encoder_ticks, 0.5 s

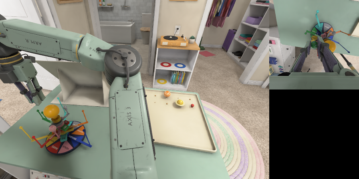R joints 5 116 -79 83 -64 103 86, 621 344 219, -1 -1 -100, -6 -100 1, 20. Torso joints 538. Base. Camera 242 -6 532, 79 -6 -61, -7 -100 0
2109,3371,1144,2990,1317,3220,3027,20,538,0,0,2048

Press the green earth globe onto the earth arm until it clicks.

2099,3350,1121,3005,1296,3187,3036,10,539,0,0,2048
